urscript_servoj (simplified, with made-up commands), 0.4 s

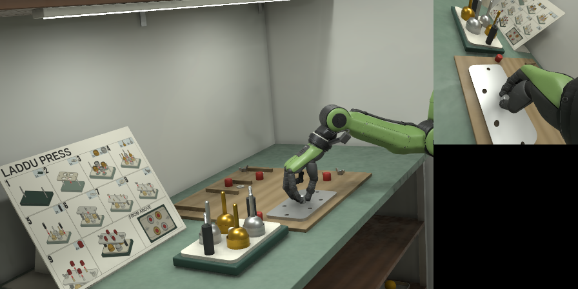R joints 15 0 98 -77 0, 564 -153 34, 0 0 -100, 100 0 0, 7, tips 15 34 124, 24 55 125, 6 58 125, -10 40 62. Torso joints 778. Base. Camera 947 1341 521, -11 -97 -21, -99 13 -10
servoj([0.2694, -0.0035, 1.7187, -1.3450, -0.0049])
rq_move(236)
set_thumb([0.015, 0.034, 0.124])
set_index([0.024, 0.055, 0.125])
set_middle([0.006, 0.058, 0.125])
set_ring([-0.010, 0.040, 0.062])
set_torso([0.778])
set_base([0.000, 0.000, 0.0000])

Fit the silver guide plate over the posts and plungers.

servoj([0.3175, -0.0008, 1.8036, -1.4757, 0.0000])
rq_move(255)
set_thumb([0.017, 0.051, 0.118])
set_index([0.022, 0.047, 0.122])
set_middle([0.006, 0.050, 0.122])
set_ring([-0.010, 0.041, 0.058])
